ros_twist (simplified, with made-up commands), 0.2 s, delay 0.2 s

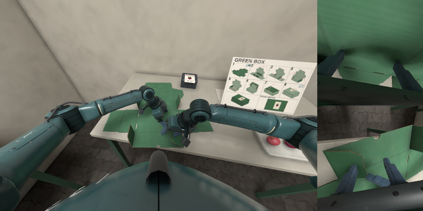R 369 -50 59, 13 40 -91, -6 92 40, 57. L 494 -43 18, 0 -48 -88, 100 -1 0, 106. Base. Head 0 45. Camera 109 1 504, 71 0 -71, 0 -100 0

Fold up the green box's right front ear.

right_twist: {linear: {x: -0.003, y: -0.079, z: 0.149}, angular: {x: -0.75, y: -0.24, z: -0.06}}
right_gripper: {position: 0.063}
left_twist: {linear: {x: 0.000, y: 0.000, z: 0.000}, angular: {x: 0.00, y: 0.00, z: 0.00}}
left_gripper: {position: 0.106}
cmd_vel: {linear: {x: 0.000, y: 0.000}, angular: {z: 0.00}}
head: {pan: 0.00, tilt: 0.00}
